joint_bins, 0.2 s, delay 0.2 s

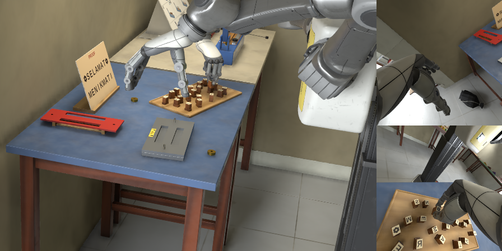R joints 27 78 -28 103 117 -100 -103, 449 -461 66, 0 0 -100, -67 74 0, 3, tips 16 36 134, 19 64 135, 7 47 73, -11 44 64. L joints 34 133 -27 144 93 -40 54, 445 399 333, 0 0 -100, -100 0 0, 104, tips 9 10 133, 25 -112 135, 6 -113 135, -11 -113 131. Torso joints 682. Base. Camera 152 1683 815, 15 -90 -40, -97 -21 9

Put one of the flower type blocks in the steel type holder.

145 114 118 141 123 123 137 0 128 128 128 128 128 128 128 128 127 128 128 128 128 128 127 128 127 128 128 255 128 128 128 128 128 128 128 128 128 128 128 128 129 128 128 128
